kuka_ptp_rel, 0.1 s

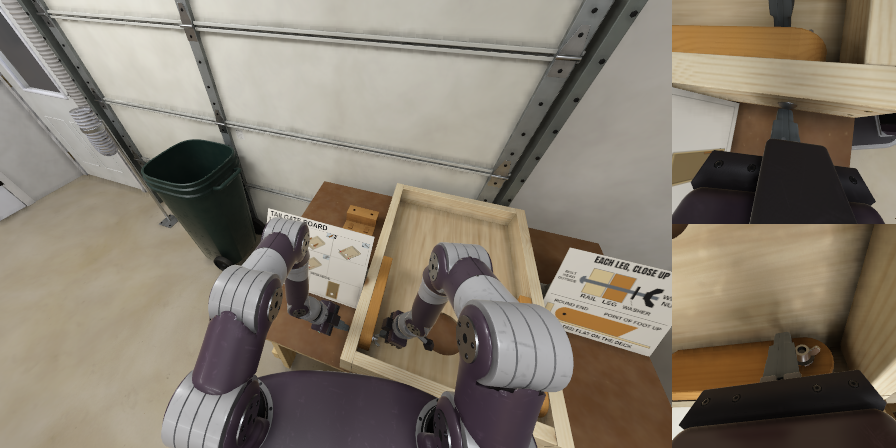R joints 0 32 70 82 -53 -20 -23, 346 -126 61, 15 28 -95, -96 25 -8, 0. L joints -8 63 29 98 -66 -40 -39, 359 14 60, 5 -60 -80, -94 25 -25, 0. Torso joints 813. Base. Camera 23 9 929, 68 6 -73, 9 -100 0

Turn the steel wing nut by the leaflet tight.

R: PTP_REL {A1 -0.13, A2 -3.29, A3 -0.81, A4 3.67, A5 -0.71, A6 0.25, A7 0.90}
R: GRIP(0.2)
L: PTP_REL {A1 0.01, A2 -0.05, A3 0.08, A4 0.05, A5 0.10, A6 -0.04, A7 -0.14}
